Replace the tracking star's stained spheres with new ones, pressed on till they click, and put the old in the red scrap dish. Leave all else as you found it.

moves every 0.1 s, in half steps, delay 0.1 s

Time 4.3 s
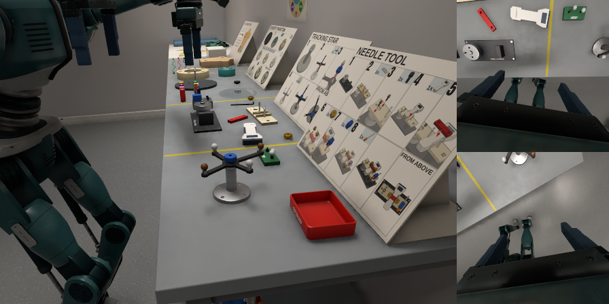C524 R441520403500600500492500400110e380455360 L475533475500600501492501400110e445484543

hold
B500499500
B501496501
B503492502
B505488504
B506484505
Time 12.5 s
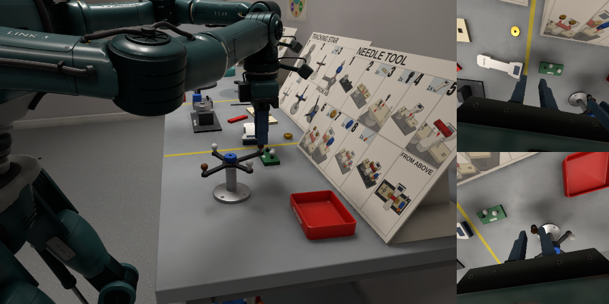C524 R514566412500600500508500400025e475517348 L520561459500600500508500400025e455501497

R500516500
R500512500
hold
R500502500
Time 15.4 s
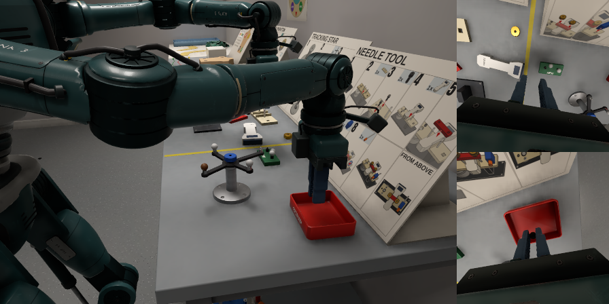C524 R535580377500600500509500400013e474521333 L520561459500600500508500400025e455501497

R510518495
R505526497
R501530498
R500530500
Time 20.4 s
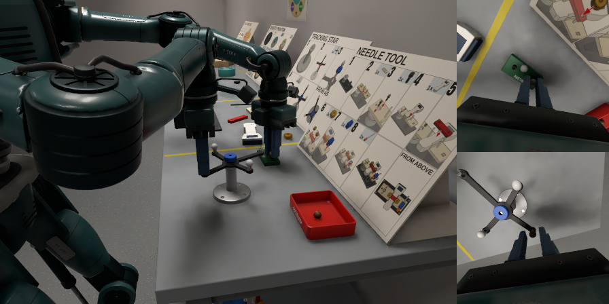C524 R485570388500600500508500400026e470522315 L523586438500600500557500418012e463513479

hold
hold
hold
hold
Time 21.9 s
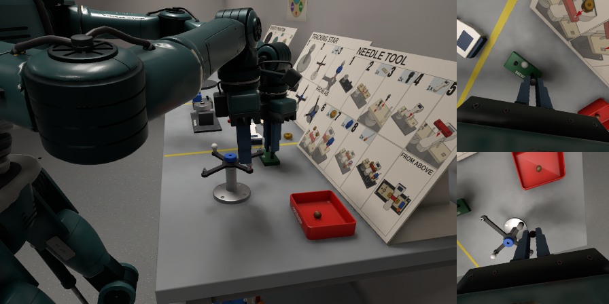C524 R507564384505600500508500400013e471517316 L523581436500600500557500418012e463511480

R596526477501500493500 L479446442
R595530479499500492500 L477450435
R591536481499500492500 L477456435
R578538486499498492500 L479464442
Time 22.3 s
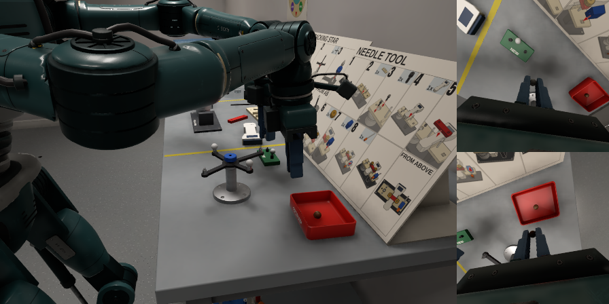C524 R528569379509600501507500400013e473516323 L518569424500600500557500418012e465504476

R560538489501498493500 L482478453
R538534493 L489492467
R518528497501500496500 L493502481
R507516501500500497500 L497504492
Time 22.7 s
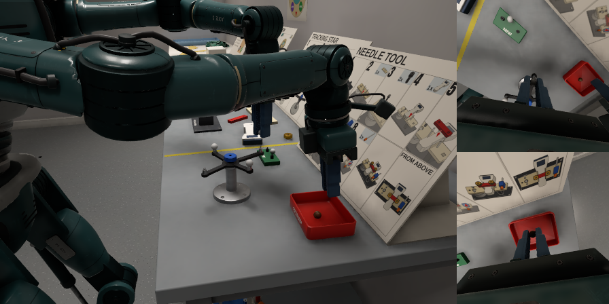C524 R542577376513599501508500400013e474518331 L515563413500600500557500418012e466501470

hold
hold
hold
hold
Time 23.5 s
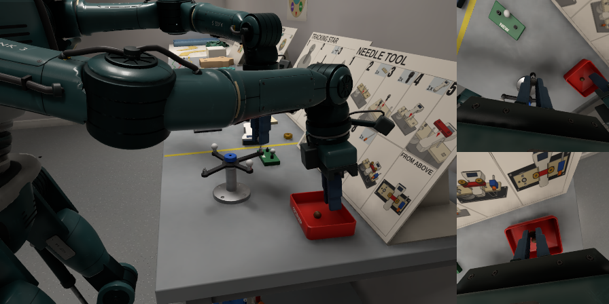C524 R543584376514599501508500400013e474521332 L514567412500600500557500418012e466503469

R499522502 L500514500
R500514500500500500514 L500512500
R500506500500500500513 L500512500
L500510500
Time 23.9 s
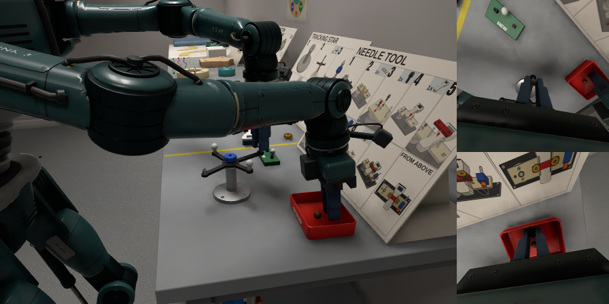C524 R543588376514599501508500400013e474523333 L514570412500600500557500418012e466504469

R500500500 L500510500
hold
hold
hold
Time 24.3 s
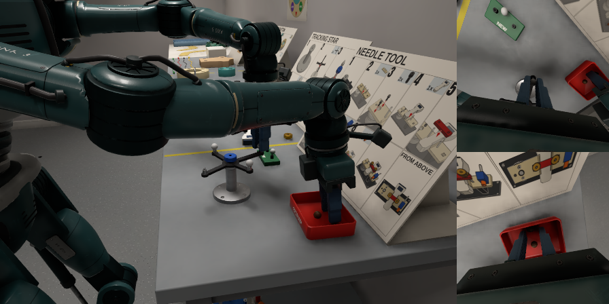C524 R542588376514599501508500400026e474523333 L514570412500600500557500418012e466505469

hold
hold
hold
L500504500
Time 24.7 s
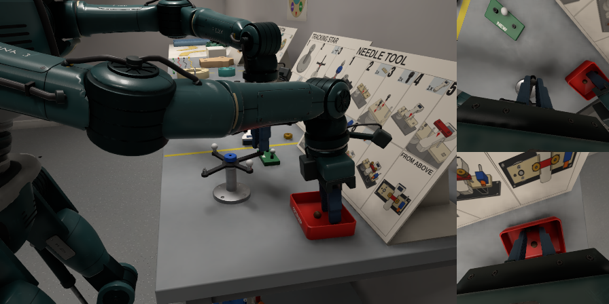C524 R542588376514599501508500400026e474523333 L514570412500600500557500418012e466505469

L500500500
L500498500
hold
hold
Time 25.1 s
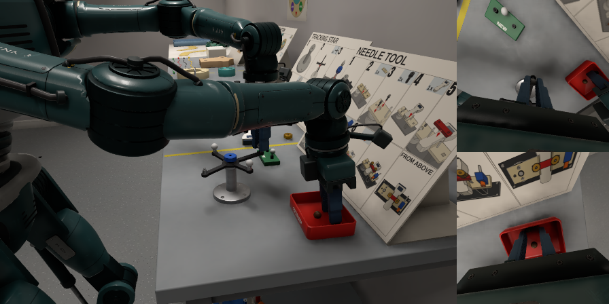C524 R543588376514599501508500400026e474523333 L514570412500600500557500418012e466505469

L500504500
L500508500500500500514
hold
L500504500
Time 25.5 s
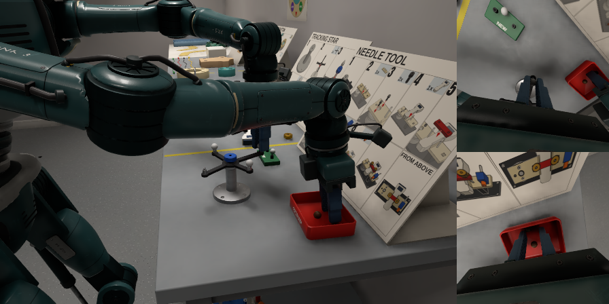C524 R543588376514599501508500400026e474523333 L514571412500600500557500418017e466505469

hold
hold
hold
hold
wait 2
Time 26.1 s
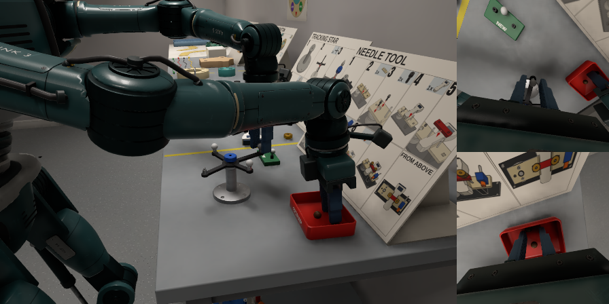C524 R543588376514599501508500400026e474523333 L514571412500600500557500418026e466505469

R500486500 L500482500500500500495
R497472497 L500466503500502500500
R478464486500500503500 L506462518500514500500
R455462472 L511470539500528500500
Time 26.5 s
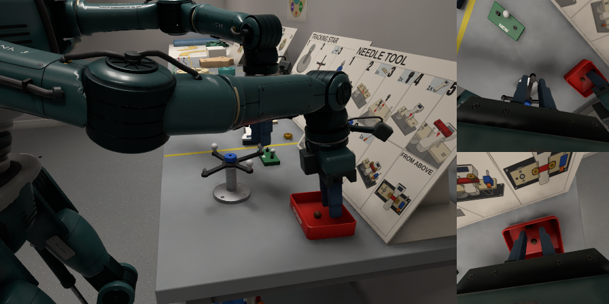C524 R542584375514599501508500400026e474522332 L514566413500600500555500416021e466503469

R439464460499500504500 L520490560500534500500
R427464453500500506500 L527510573500534500500
R423466449500500506500 L528524577500534500500
R423468449499500507500 L525532575500534500500
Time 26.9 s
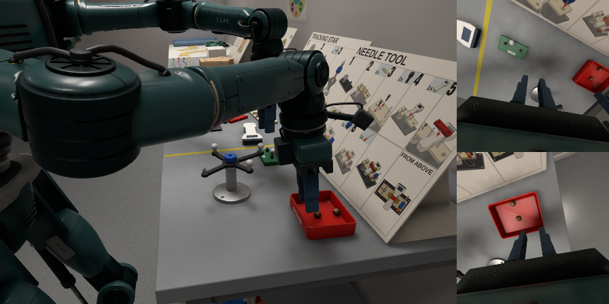C524 R528576366511599501508500400026e470519314 L519565427500600500532500405021e465502476

R421468450 L523540568500532500500
R420468449500502506500 L523544562501532498500
R421470448499502507500 L516544548501534498500
R423472449499500507500 L512540535498534499500
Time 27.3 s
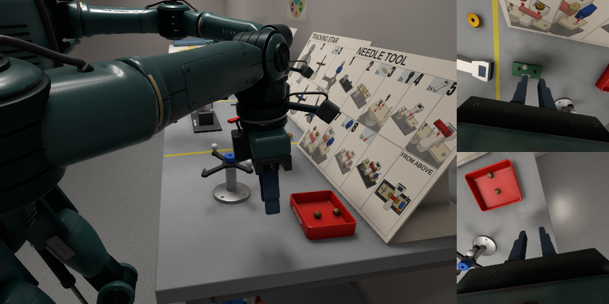C524 R510569355508600501508500400026e461516297 L524574441500600500507500400021e463507482

R420470449499500507500 L507532519500534500500
R420470449499500507500 L503522508501532498500
R423470449500500506500 L500512500501520498500
R426472452500500506500
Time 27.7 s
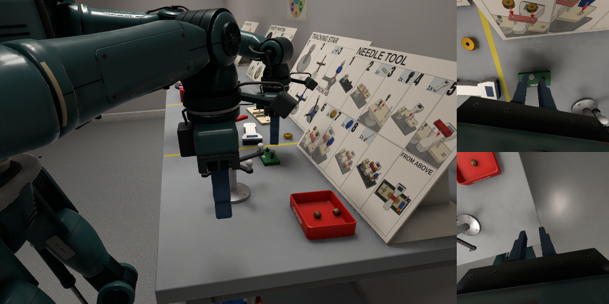C524 R493562344504600500508500400026e450513284 L525580445500600500483500401021e462510483

R433476458499500507500
R445482466
R461486474499500504500
R475492483
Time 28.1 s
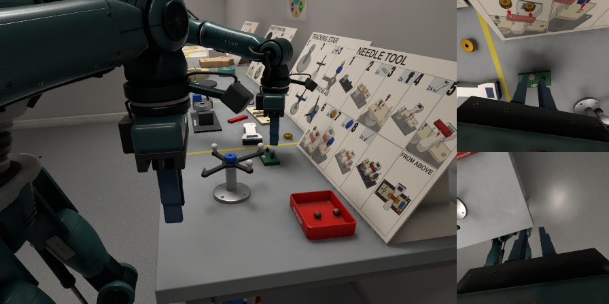C524 R480557335501600500508500400026e437509274 L525580445500600500482500402021e462511483

R488496492
hold
hold
hold
L500516503
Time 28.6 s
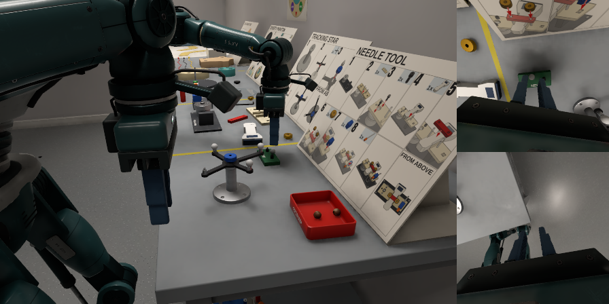C524 R477557334500600500508500400026e434509273 L525580445500600500482500402021e462511483

L500530503
L500532503
L500524500
L498516499
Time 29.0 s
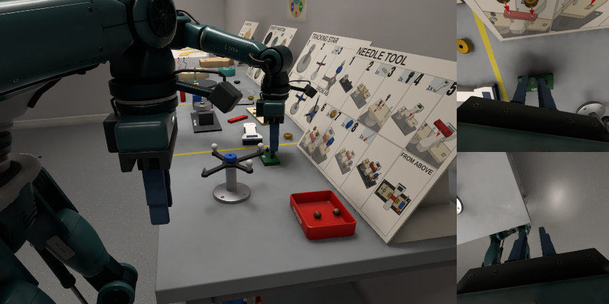C524 R477557334500600500508500400026e434509273 L525585445500600500482500402021e462513482

L500510500
hold
hold
L501500498498500499479
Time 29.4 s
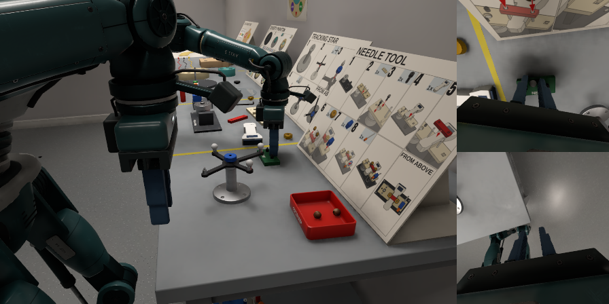C524 R477557334500600500508500400026e434509273 L525588445500600500482500402021e462514482

hold
hold
hold
hold
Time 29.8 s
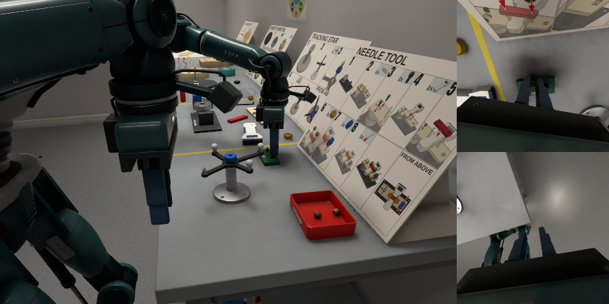C524 R477557334500600500508500400026e434509273 L525588445500600500482500402012e462514482

hold
L499486502
L497472497
L484462478
L471458457
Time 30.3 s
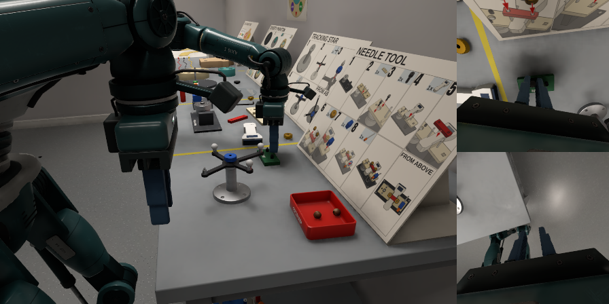C524 R477557334500600500508500400026e434509273 L525585445501600500482500402012e462513483

L459456441500500503500
L451458428
L446460424
L446462424
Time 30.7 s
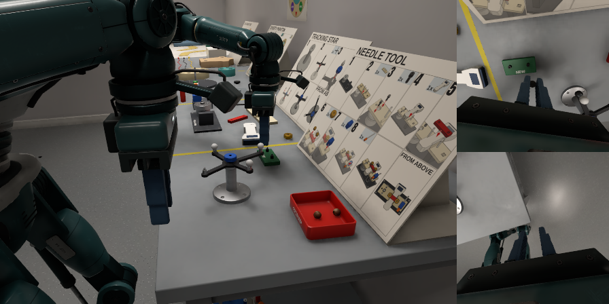C524 R477557334500600500508500400026e434509273 L517576433500600500482500402012e462508483

L446466424
L448468423e512476468
L446470422
L446472422
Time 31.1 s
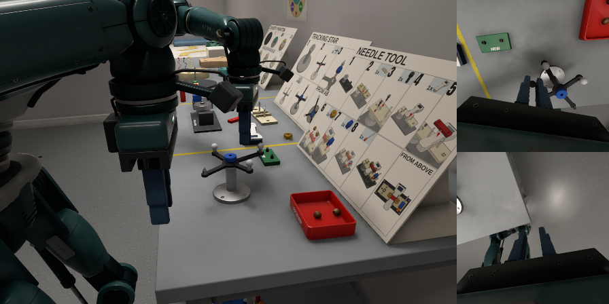C524 R477557334500600500508500400026e434508273 L505568415500600500482500402012e464503478

L446476422
L448480423
L451490431
L462500446502500501500
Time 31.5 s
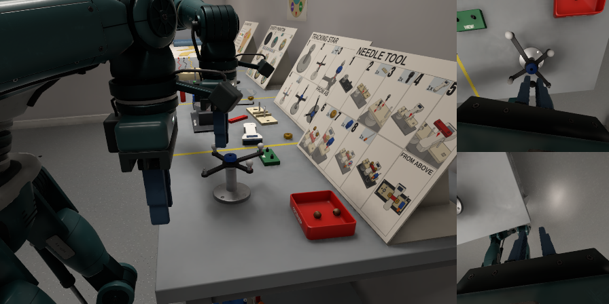C524 R477557334500600500508500400026e434508273 L493562398500600499482499402012e466500468

L473508464
L486514480
L494512492
hold
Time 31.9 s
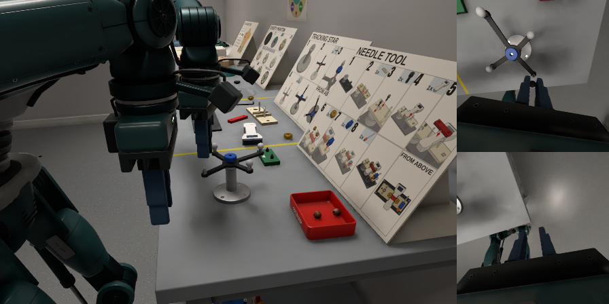C524 R477557334500600500508500400026e434508273 L487563389499600500483500402012e467501461

hold
hold
hold
L503510500
L506522500
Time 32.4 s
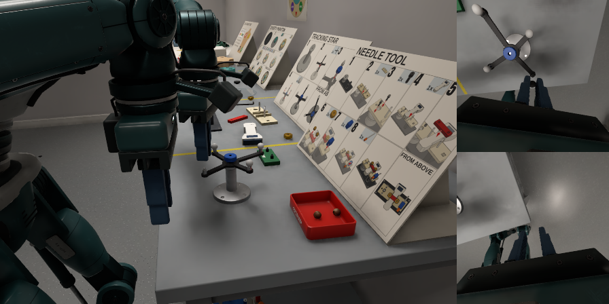C524 R477557334500600500508500400026e434508273 L486564389499600500482500402012e467501461

L503524500
L500518500
L500514500
L500512500
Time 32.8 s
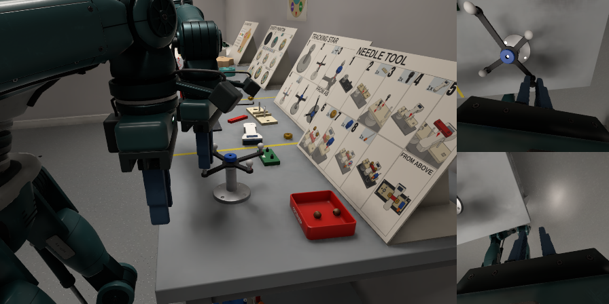C524 R477557334500600500508500400026e434508273 L487568389499600500482500402012e467503460

L500510500
L500510500
L500510500
hold
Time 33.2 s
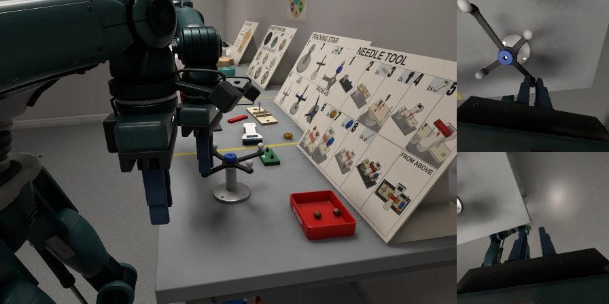C524 R477557334500600500508500400026e434508273 L487570389500600500482500402012e467504460

hold
L500504500
L500498500
hold
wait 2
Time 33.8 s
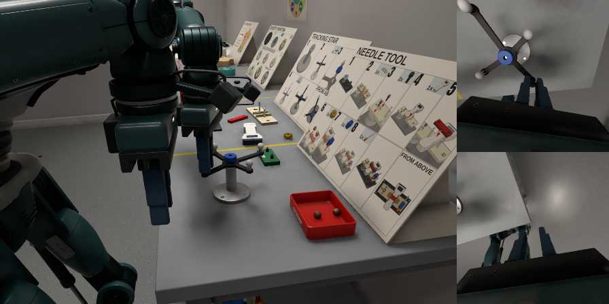C524 R477557334500600500508500400026e434508273 L487570389499600500482500402012e467504460

L500504500
L500508500500500500514
hold
L500500500
hold
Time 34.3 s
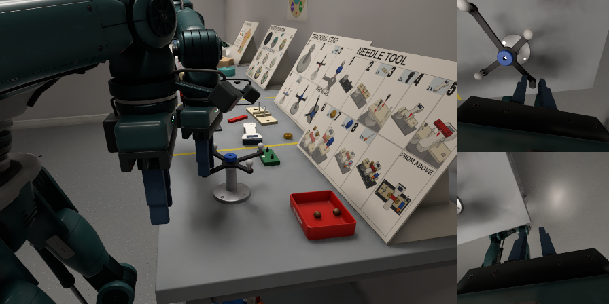C524 R477557334500600500508500400026e434508273 L487571389500600500482500402026e467505460

hold
hold
L500482500
L497464503
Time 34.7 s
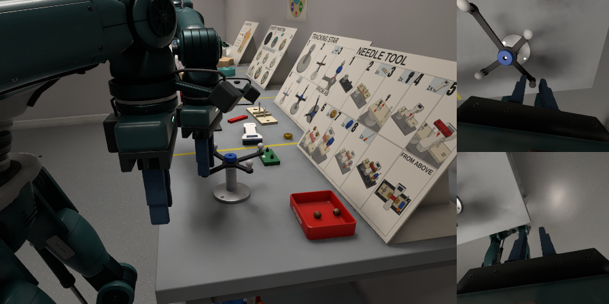C524 R477557334500600500508500400026e434508273 L487571389500600500482500402026e467505460

L485448514
L474440527
L462434541
L452436549
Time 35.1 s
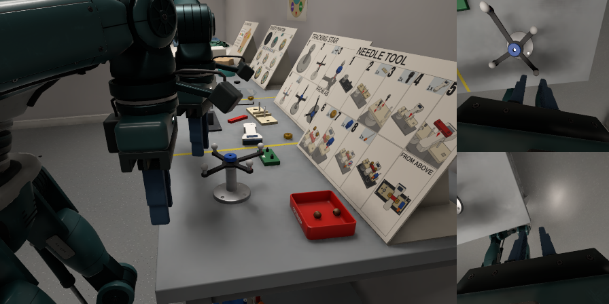C524 R477557334500600500508500400026e434508273 L484560392500600500483500402026e467499465

L454444547
L460456540500502500500
L472468529
L481480518502500501500
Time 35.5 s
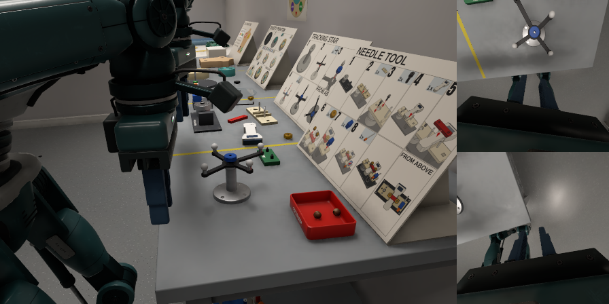C524 R477557334500600500508500400026e434508273 L474547401500600499482499402026e464492476

L492492509
hold
hold
hold
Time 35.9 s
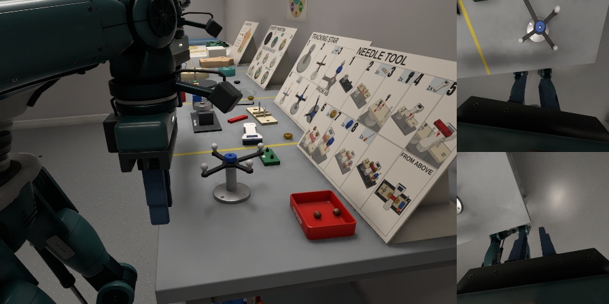C524 R477557334500600500508500400026e434508273 L472545404500600500482500402026e463491479

hold
hold
hold
hold
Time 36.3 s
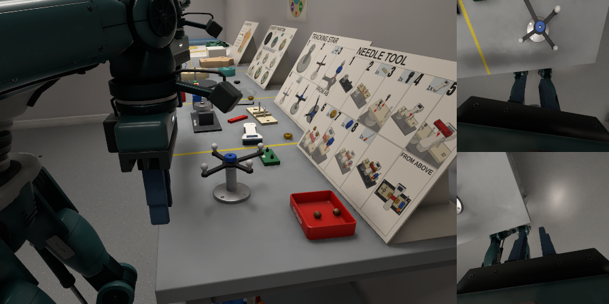C524 R477557334500600500508500400026e434508273 L472545404500600500482500402026e463491478

hold
hold
hold
hold
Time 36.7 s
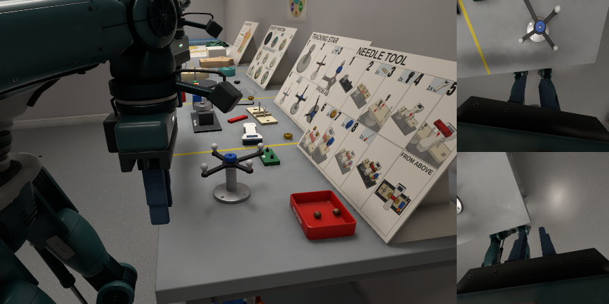C524 R477557334500600500508500400026e434508273 L472545404500600500482500402026e463491478

done
